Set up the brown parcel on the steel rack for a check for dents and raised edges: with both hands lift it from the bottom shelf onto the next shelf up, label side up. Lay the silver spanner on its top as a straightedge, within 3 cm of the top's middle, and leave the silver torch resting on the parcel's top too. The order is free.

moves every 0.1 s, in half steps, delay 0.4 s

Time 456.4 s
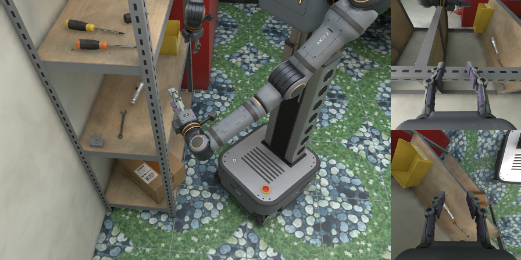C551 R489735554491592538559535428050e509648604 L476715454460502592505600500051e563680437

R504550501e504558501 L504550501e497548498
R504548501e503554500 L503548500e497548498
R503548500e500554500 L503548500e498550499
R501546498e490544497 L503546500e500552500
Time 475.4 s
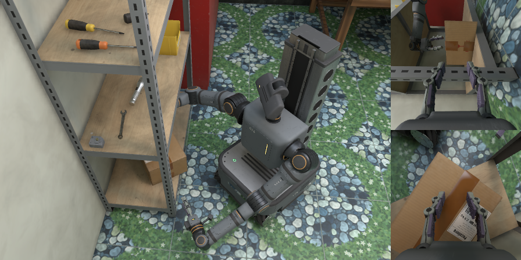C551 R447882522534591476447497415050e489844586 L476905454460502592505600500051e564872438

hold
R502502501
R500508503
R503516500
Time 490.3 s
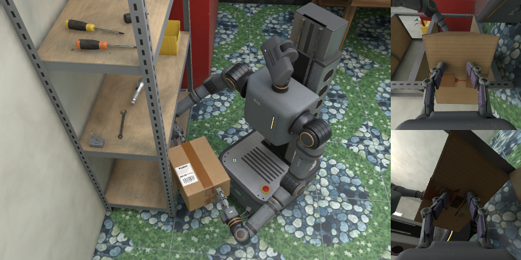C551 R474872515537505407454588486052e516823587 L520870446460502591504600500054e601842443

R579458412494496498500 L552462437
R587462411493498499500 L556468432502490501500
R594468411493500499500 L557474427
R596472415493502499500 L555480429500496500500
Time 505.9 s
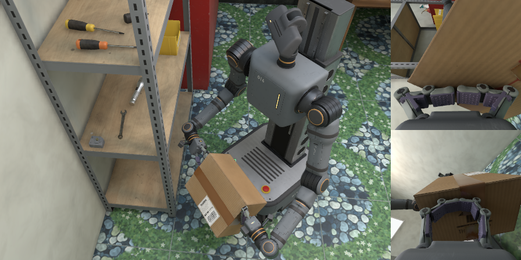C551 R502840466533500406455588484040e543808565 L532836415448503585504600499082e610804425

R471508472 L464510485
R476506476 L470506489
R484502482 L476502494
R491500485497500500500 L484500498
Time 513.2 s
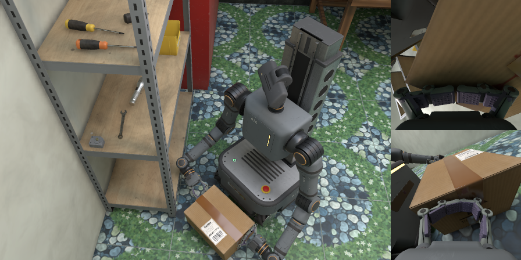C551 R502922469554525420419542459044e532872555 L543920428430497572446568450083e621870437

L500508510
hold
hold
hold
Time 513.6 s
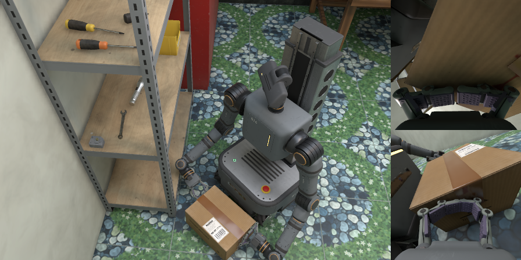C551 R503926471557527422419535453044e530872554 L545924431429496570442558444084e621871439

hold
R504502501 L499502504
R500502503 L503502500500498500510
R495502509 L508500493
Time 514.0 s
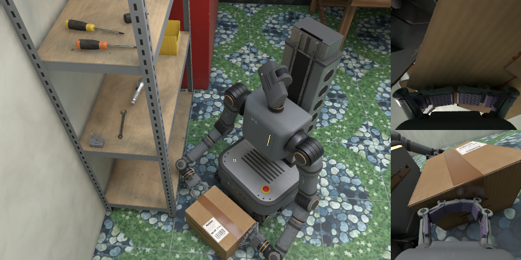C551 R503927471557528423419534452043e531872554 L545925431429497570441556443084e621871439

R491500515500500500524 L514500485
R484496521 L520498478
R478490526 L528496471
R474482530 L531494466
R470474532 L534494463
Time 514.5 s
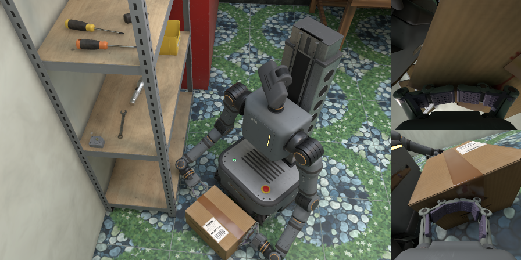C551 R503927472557528423419534453041e530872554 L546925431429497570441556442088e621871438

R471468533 L536492460
R474462530 L538490458
R479468524 L540488455
R485476516 L542486456
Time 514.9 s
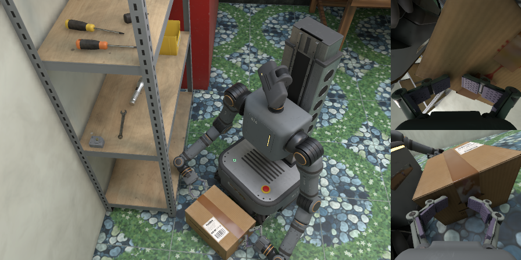C551 R499926476557528423419534453080e528871557 L550925426429497570441556442096e622870435

R491486508 L540484458
L534486466
L520490478
L510494490
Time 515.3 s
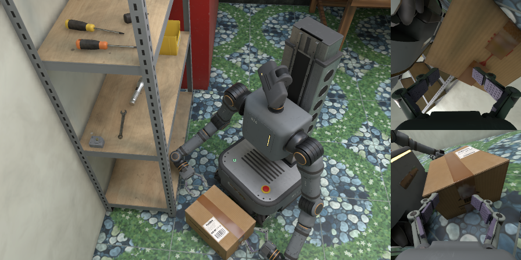C551 R495921481557529423419534453084e525869562 L557924419428497570441556442103e623868431

hold
hold
L500498500
hold
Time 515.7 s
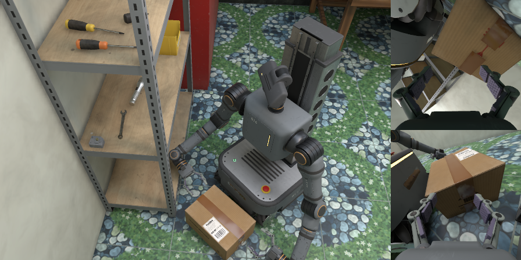C551 R494919482557529423419534453085e525869563 L563922413428497570441556442106e625866427

hold
hold
R500500500
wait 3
R494494501499498502460 L502498501502502497460
R490490500494494505460 L503498502506502492460
R478486498487490510460 L504496505514504485460
R470486497482486516500 L507496508519502479500
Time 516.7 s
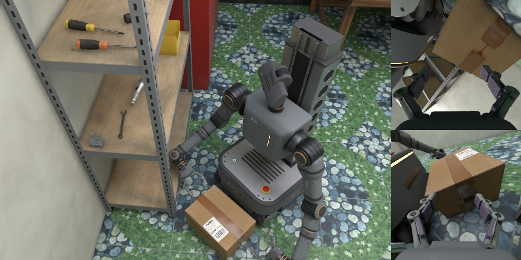C551 R494919482557528423419534453085e524869563 L563922413428497570441556442106e625866426

R463490492479484524460 L508494509527498475460
R461496488478482531460 L508494506532494475460
R463504479480482535460 L505496504537486478460
R465510470483484538460 L503498502539482480460
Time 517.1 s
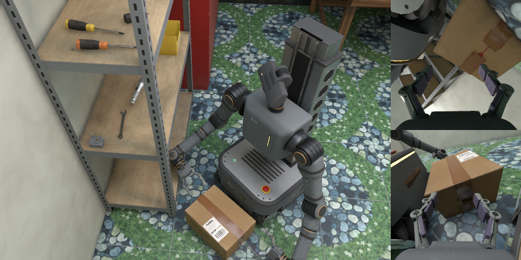C551 R491918482559527424419529448075e523869562 L563921413429497571444562446094e625866426

R468518460489488540500 L500502503539476482460
R473522453494490543500 L496506502538474484470
R478528450498492542500 L489512504534474486500
R485530451499494540500 L485516506530476488500
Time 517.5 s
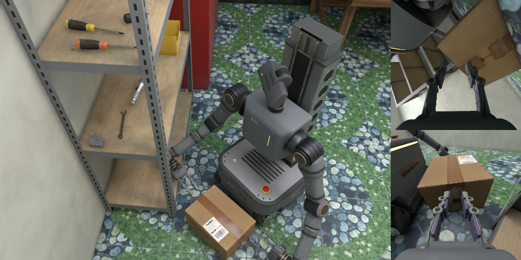C551 R485918479562528426422507438019e516868556 L564921414426495567456579457037e628866428

R489528459499498530500 L487514507523480490500
R495522471498500522500 L489510507515486494500
R495512484 L494504505508492496500
R498504493501500506500 L496502502
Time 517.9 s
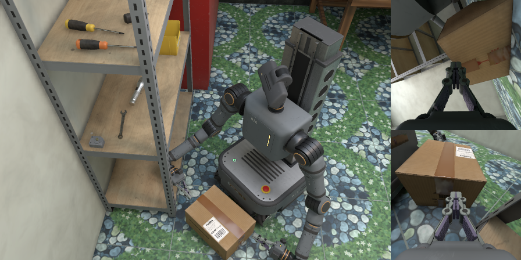C551 R480922471558539429427487433000e513868548 L563922415416489553469590470000e631867433

hold
hold
hold
R505498496 L495498504
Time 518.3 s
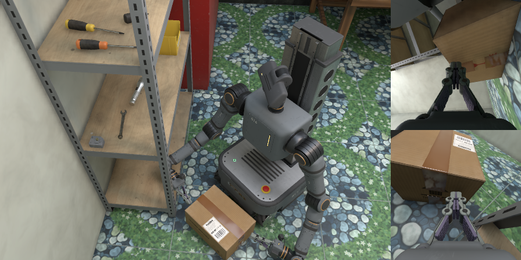C551 R479926467554545429430478433000e514869544 L562924416412488545475594476000e632868436

R511498493 L491498505
R519498489 L483498509500502500500
R524500486 L477498513
R525500484498502499500 L473496515
R522500484 L476496514
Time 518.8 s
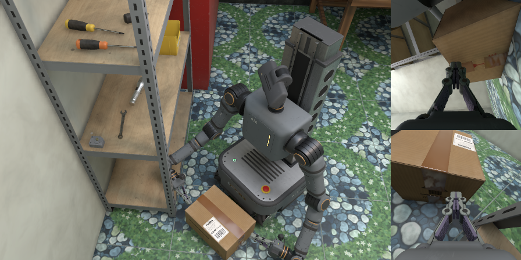C551 R479926466553546429430478432000e514869544 L561924416412488545475594476000e632868436

R516500489 L481498511
R516500489 L481498511
R516500489
R516500489498498499500
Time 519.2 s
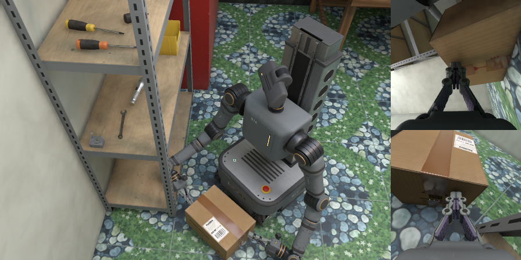C551 R483926464553546429430478433000e517870544 L558924418412488546475594477000e631868438

hold
hold
R516502489
L481498511
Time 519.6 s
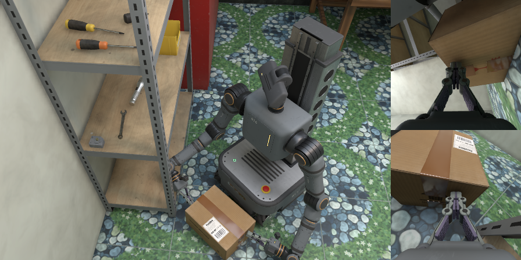C551 R483926464552547428429477433000e518870544 L557924418412488546475594477000e631868438

R517502488
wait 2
R517496488 L481492511
R516484489e509486492 L481480511e495486509
R516468489e507470491 L481464511e495470509
R517454488e506456489 L481450508e491458505
R519458489e506460489 L481456508e492462507
L481470508
R517488491
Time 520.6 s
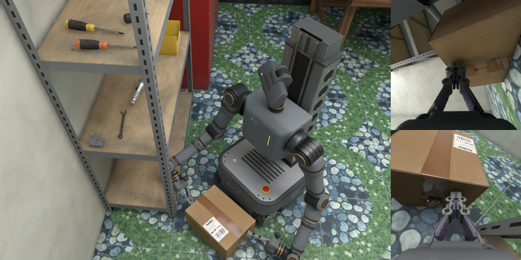C551 R483925464552547429429477434000e518870544 L557923418412489547476594477000e631868438

hold
hold
R517494488 L481490508
R517484488e506490489 L481482508e494490508
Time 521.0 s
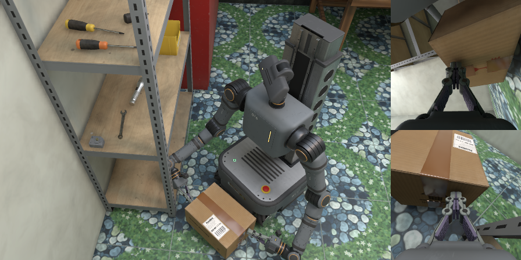C551 R483919464552547429429477434000e518863544 L557917418412489547476594477000e631861438

R517470488e506474489 L481468508e494476508
R517454491e506460492 L483452509e494460508
R517442491e508452493 L481438511e501452511
R517432491e508450496 L481428508e507448513
R517434488e508450493 L481432508e504448511
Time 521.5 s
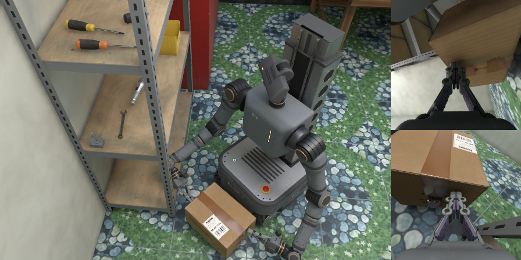C551 R483918464552547429429477434000e518863544 L557916418412489547476594477000e631861438

R517440488e506450492 L481436508e498450509
R517444488e506450489 L483440509e494452508
R517444488e506450489 L481440508e494450508
R517444488e506450489 L481440508e494450508
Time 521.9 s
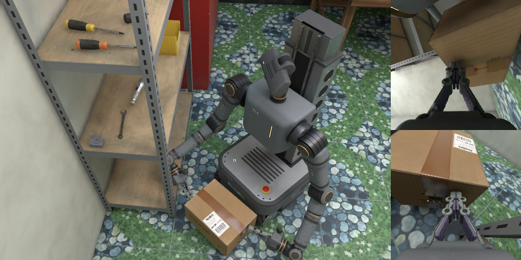C551 R483908464552547429429477434000e519855545 L557907418412489547476594477000e632853439

R519444489e506450489 L481440508e494452508
R517446491e506450489 L481442508e492452507
R517444491e505450491 L483442509e494452508
R516446489e506450489 L481444508e491452508
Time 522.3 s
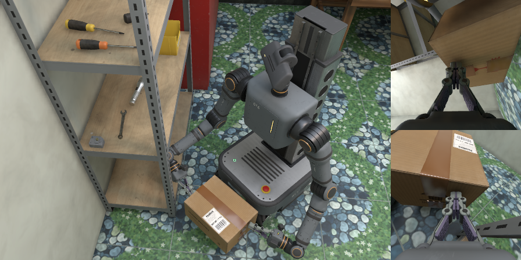C551 R483899464552547429429477434000e519846545 L557897418412489547476594477000e633844439

R517444488e506450489 L483442509e494452508
R517448488e506450489 L481444508e491452508
R517454488e504450485 L483450509e484454505
R517468491e504460485 L481464508e479464504
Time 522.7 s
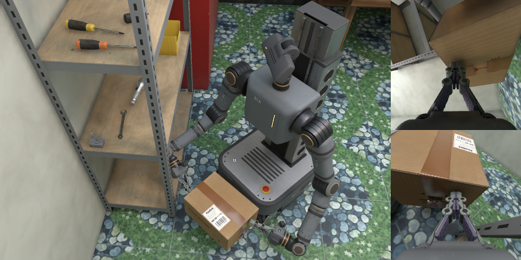C551 R483890464552547429429477434000e519837545 L557888418412489547476594477000e633835439

hold
hold
hold
hold
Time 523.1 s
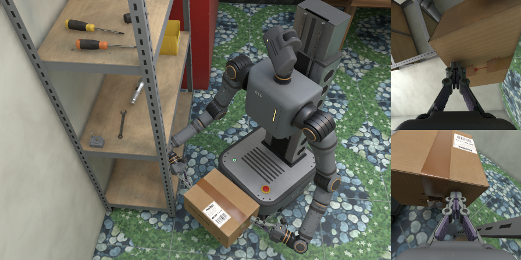C551 R483882464552547429429477434000e519828545 L557880418412489547476594477000e632826438

R520488488498498499500 L482484506
R521480486 L484476505500500503500
R529466482497500498500 L486462495500502503500
R537452478494504495500 L491450483500506503500
R544436476494508495500 L491434470500510503500
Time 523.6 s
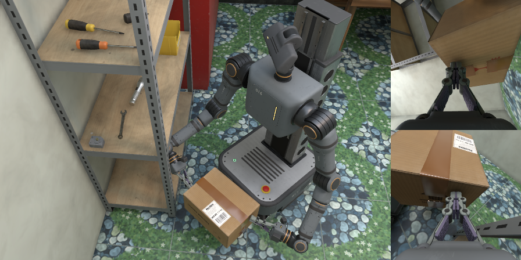C551 R483881464552547429429477434000e518825544 L557879418412489547476594477000e631823438

R548422474494510495500 L491420463499514502500
R550412478494512495500 L488408463499518502500
R554406486492512494500 L487402467500518503500
R557408499491516493500 L485404473500522503500
